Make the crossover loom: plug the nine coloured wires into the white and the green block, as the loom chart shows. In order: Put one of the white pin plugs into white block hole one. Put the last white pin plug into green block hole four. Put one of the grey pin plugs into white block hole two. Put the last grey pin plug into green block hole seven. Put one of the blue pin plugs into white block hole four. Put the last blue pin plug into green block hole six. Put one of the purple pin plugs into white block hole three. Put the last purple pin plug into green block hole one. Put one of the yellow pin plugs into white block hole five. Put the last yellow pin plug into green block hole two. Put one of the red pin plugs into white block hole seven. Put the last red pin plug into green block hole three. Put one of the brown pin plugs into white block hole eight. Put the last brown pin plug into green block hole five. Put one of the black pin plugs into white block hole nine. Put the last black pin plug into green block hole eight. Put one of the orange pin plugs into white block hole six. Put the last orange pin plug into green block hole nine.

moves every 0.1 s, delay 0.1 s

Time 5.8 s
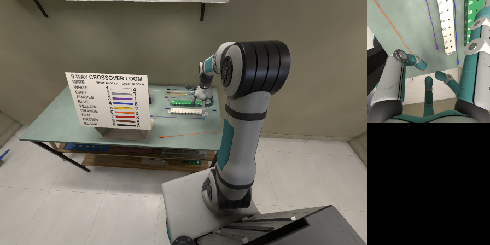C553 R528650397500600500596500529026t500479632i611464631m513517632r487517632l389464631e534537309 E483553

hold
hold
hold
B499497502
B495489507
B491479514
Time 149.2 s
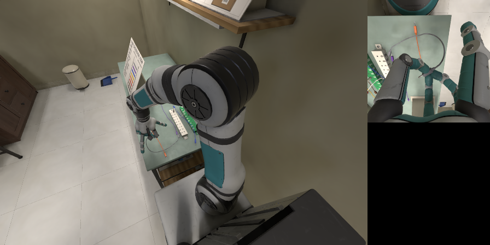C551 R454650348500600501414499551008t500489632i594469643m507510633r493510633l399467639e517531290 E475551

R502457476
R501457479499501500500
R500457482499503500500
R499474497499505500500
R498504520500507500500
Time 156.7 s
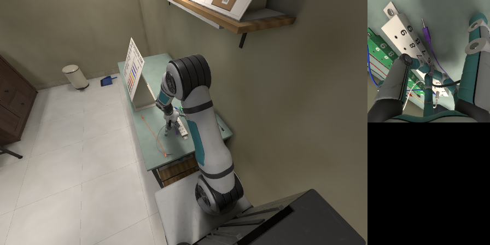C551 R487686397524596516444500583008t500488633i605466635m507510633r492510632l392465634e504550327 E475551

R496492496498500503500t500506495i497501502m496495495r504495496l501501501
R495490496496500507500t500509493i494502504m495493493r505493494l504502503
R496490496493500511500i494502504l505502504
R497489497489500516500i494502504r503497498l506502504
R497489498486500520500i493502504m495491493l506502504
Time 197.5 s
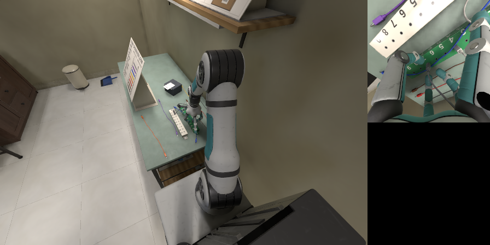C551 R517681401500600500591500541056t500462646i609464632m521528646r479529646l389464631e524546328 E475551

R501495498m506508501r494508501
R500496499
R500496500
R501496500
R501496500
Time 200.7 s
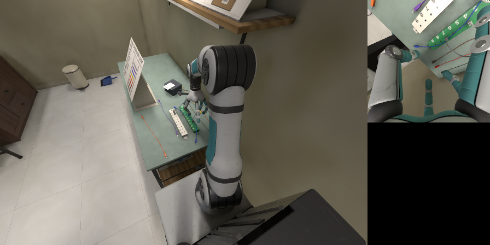C551 R520651389506597475596501527063t500460642i613463629m523532642r477532642l388463630e526538315 E475551

R499511459510535503500t500510492m494492493r506492493
R499513456511537502500t500509496m494492496r506492496
R499516457511536501500m494492499r506492499
R499520461510533499500m497495499r504495499
R499526471507524499500t500503500m498496500r503497500
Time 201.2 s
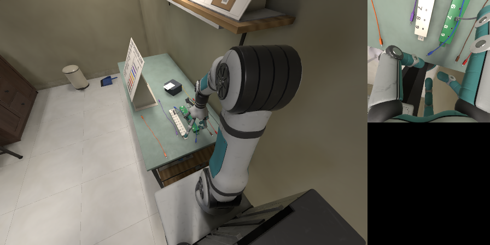C551 R518659367492600497592506461033t500474633i613463629m514520633r486519633l388463630e529530290 E475551

R499532482504515499500t500505500m499498500
R500536492502508499500t500504499i500500501m499499499r501499499
R500536498t500506496i498501502m497497497r502496497l504501503
R500529499t500501499i500500501m499499499r500499499l500500499
R501519499t500500501m500500501r499500501
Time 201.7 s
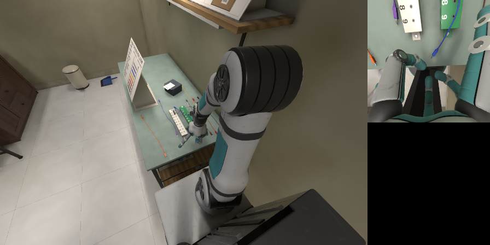C551 R518678360494600504582507444023t500480631i612464630m512516631r489516631l390464631e528533301 E475551

R501509499l497499498
Rt500499501m501501501l499500500
Rl499500500
hold
hold
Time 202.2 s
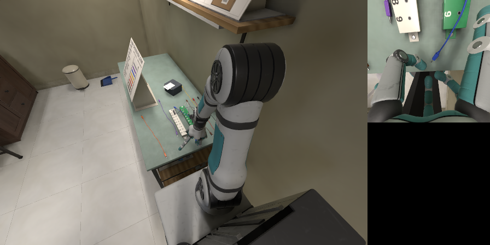C551 R518681360494600504582507444026t500479632i613463629m512517632r487517633l387463629e527533303 E475551

R502502503500490499500
R504504506499479499500
R505507508499469498500
R506509510499462496500
R506510510500464496500
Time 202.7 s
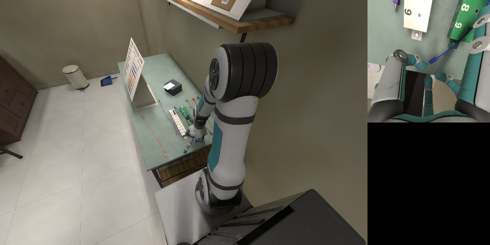C551 R520685364497600501599503485026t500479632i613463629m513517633r487517633l387463629e527536310 E475551

R505512507500470497500
R503517504500482498500
R501521501
R501517500
R501511499t500502500m499499500r501499500
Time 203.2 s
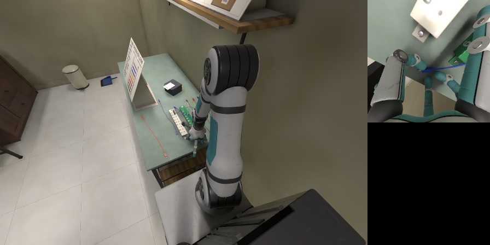C551 R521694366500600500599500515026t500479632i613463629m513517633r487517633l387463629e526541320 E475551

R501505499t500505500m497496500r503496500
hold
Rt500504500m497496500r503497500
Rt500504500m497496500r503497500
Rt500504501r503497501
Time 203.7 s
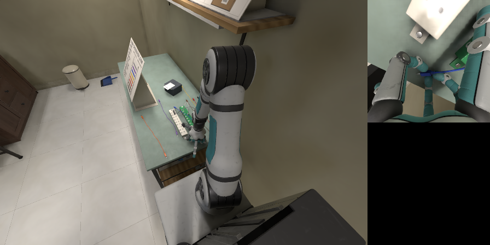C551 R522695366500600500599500514013t500485632i613463629m509512632r491512632l387463629e526541321 E475551

Rt500504501m497497501r503497501
Rt500499501m500501501r503496501
Rt500498500m501501500r503496500
Rt500502499i499500501m499498499r501499499l501500501
Rt500505497i495502505m498497498r500500498l504501504
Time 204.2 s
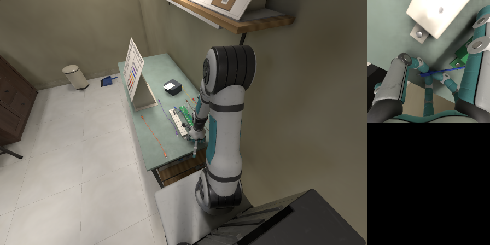C551 R522695366500600500599500514009t500486632i613463629m508511632r494508633l387463629e526541321 E475551

Rt500505498i494502505r500500499l506502505
Rt500503499i495502505l506502505
Ri496502504m499498499l505502504
Ri494502505l506502505
R500499498i496501503r501498499l506502505
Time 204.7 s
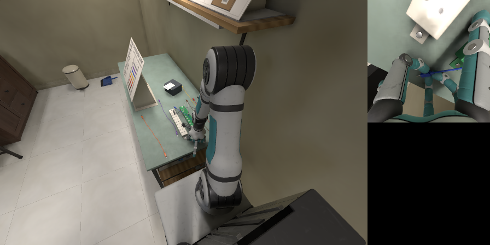C551 R521695366500600500599500514008t500488632i607465634m508511632r493509632l395466636e526541321 E475551

R501489498t500503498i496501503l505502504
R503477498500499500500m499497498l502500501
R509471499500498500500i499500501
R516471498499497500500l501500500
R523475497499496500500l503501502
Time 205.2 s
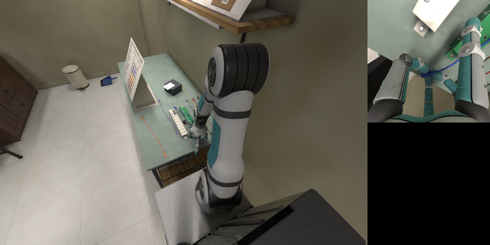C551 R525684366500600501599500517008t500488632i601467639m508510632r493509632l400467639e528536310 E475551

R528478496500495500500l504502502
R530480496500495500500
R530480497500494500500l503501502
R530480497500494499500l503501502
R530480497500495499500
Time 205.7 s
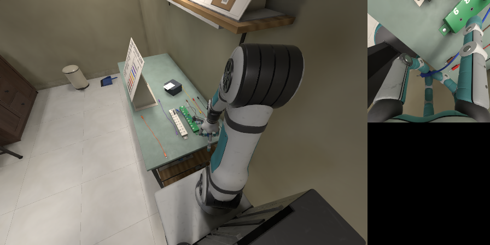C551 R541672364499600501596500528008t500488632i602467638m508510632r493509632l405469642e533532298 E475551

R530480497499495500500
R530480497499494500500
R529479497500493499500
R527477497500493499500
R525475497500491499500
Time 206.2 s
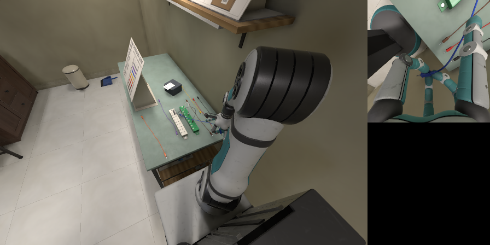C551 R557660363499600501592501539008t500488632i602467638m508510632r493509632l406470643e534530290 E475551

R523472497500489499500
R520469497500488500500
R517467498499487500500
R514465498499485499500
R511464499500484499500
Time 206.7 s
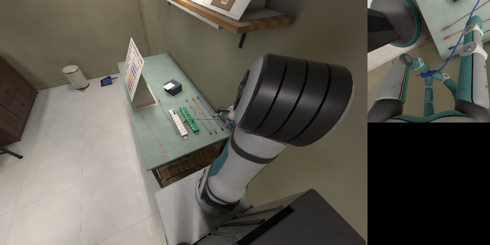C551 R567643361500600501579500561008t500488632i602467638m508510632r494509632l406470643e531530281 E475551

R508463499500483500500
R504464499499482500500
R492468501499479500500
R479474504500478500500
R469484505500480500500
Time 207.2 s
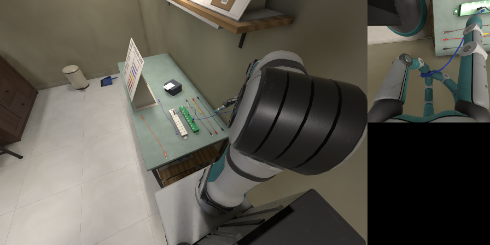C551 R565625362500600500551500586008t500488632i602466638m508510632r493509632l406470643e528530273 E475551

R463492506500482500500
R461496507500484500500
R461497507500485501500
R461496505500485501500
R461494504500485501500
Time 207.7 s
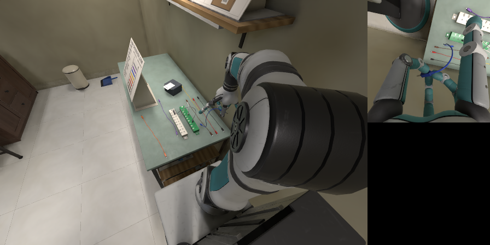C551 R544622365500600500521500598008t500488632i602466638m508510632r493509632l406470643e528530269 E475551

R463491503500485501500
R465488502500485501500
R466485500500486501500
R467482498500486501500
R468481498500486501500
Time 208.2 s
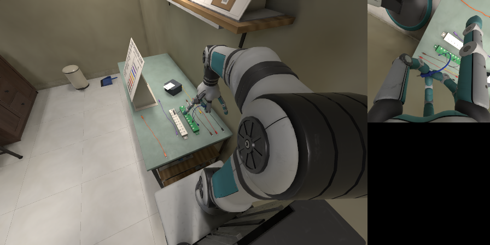C551 R524614365500600500493500600008t500488632i602466638m508510632r493509632l406470643e531530266 E475551

R468481497500486501500
R468483496500486501500
R467485495500486500500
R467489493500487500500
R469494491500488501500
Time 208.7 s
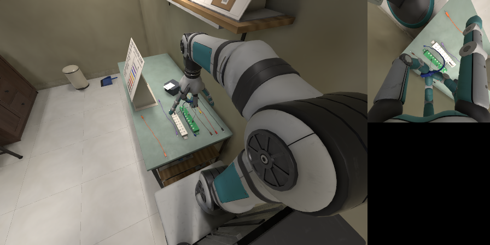C551 R505606363501600501467500594008t500488632i602466638m508510632r493509632l406470643e533530266 E475551

R470499489500488501500
R471503488500488501500
R471506488499489501500m499496498r500497499
R472509488499491501500
R473513489500493501500
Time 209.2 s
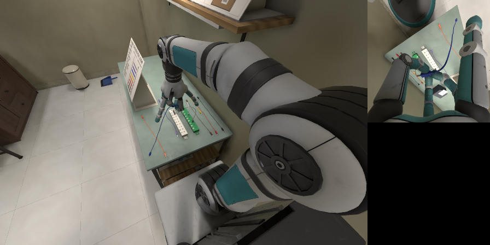C551 R488608356500600500447500585007t500488632i602466638m508510632r493509632l406470643e535530268 E475551

R475516490500495501500
R476519491
R477521492
R478522493
R479523495
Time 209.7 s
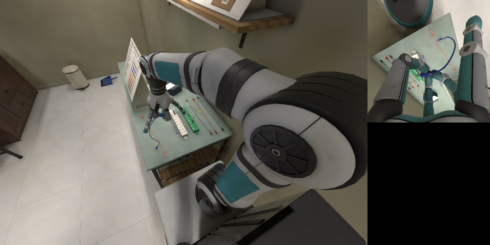C551 R474619351500600500444500583007t500488632i602466638m508510632r493509632l406470643e533530273 E475551

R479526496
R478528498
R477531500
R477534503
R479536506
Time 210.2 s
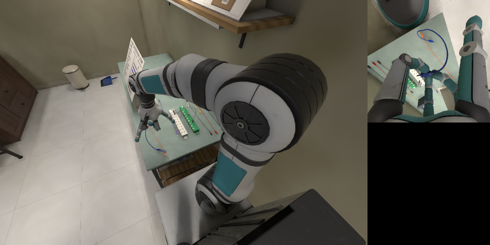C551 R461636351500600500444500583007t500488632i602466638m508510632r493509632l406470643e524530284 E475551

R481537508
R488537513
R494536519
R501530521
R506523520
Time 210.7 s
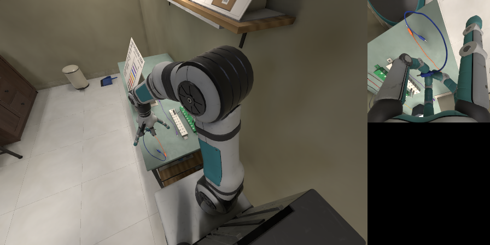C551 R455656359500600500444500583007t500488632i602466638m508510632r493509632l406470643e511534298 E475551

R508517516
R510514514
R516517517500500501500
R523521521499500502500
R530522520498500504500
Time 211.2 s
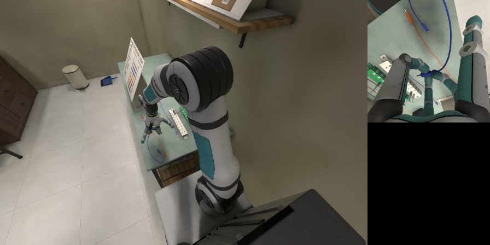C551 R462667369498600499444500583007t500488632i602466638m508510632r493509632l406470643e508538308 E475551

R535520515497500506500
R538518510496500506500
R539517506496500506500
R536519505496500506500
R530521504497500505500
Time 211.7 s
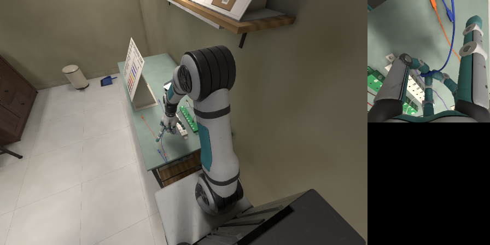C551 R481678375486599491444500583007t500488632i602466638m508510632r493509633l406470643e514541317 E475551

R517522501
R506519500500500501500
R501511499
hold
hold
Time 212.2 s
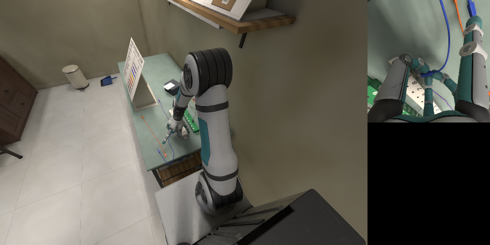C551 R485687375484598489444499583007t500488632i602466638m508510632r493509633l406470643e515544323 E475551

hold
R501499500
hold
hold
hold
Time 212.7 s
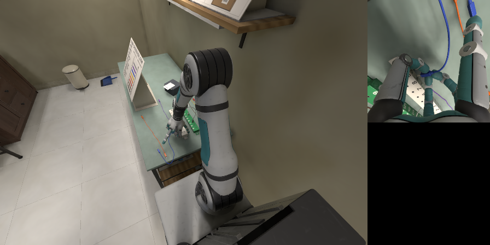C551 R485687375484598490444499583007t500488632i602466638m508510632r493509633l406470643e515544323 E475551

hold
hold
hold
hold
hold
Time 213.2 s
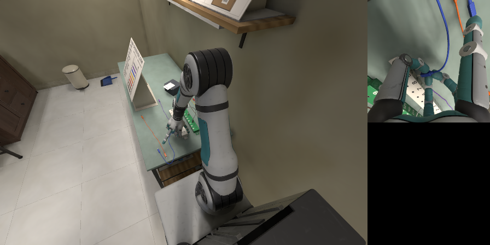C551 R485687375484598490444499583007t500488632i602466638m508510632r493509633l406470643e515544323 E475551

hold
hold
hold
hold
hold
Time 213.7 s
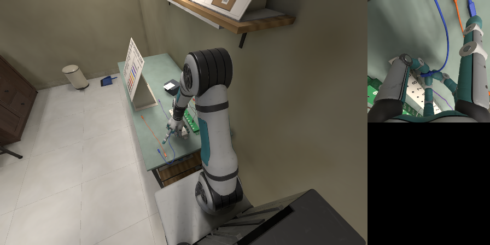C551 R485687375484598490444499583007t500488632i602466638m508510632r493509633l406470643e515544323 E475551

hold
hold
Rm499498498
hold
hold
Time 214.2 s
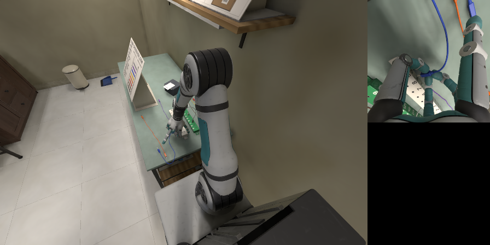C551 R485687375484598490444499583007t500488632i602466638m508510632r493509633l406470643e515544323 E475551

hold
hold
hold
hold
hold
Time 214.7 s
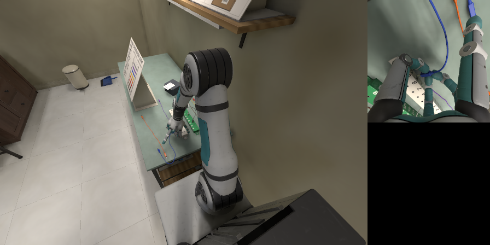C551 R485687375484598490444499583008t500488632i602466638m508510632r493509633l406470643e515544323 E475551

hold
hold
hold
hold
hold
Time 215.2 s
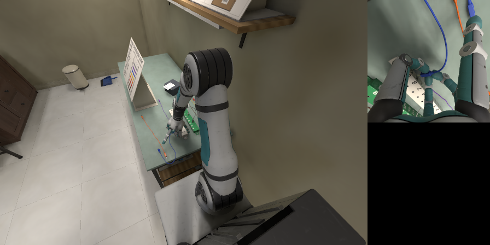C551 R485687375484598490444499583008t500488632i602466638m508510632r493509633l406470643e515544323 E475551

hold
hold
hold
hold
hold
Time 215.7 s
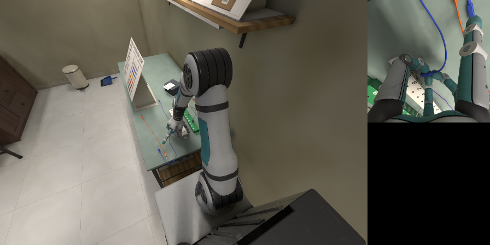C551 R485687375484598490444499583008t500488632i602466638m508510632r493509633l406470643e515544323 E475551

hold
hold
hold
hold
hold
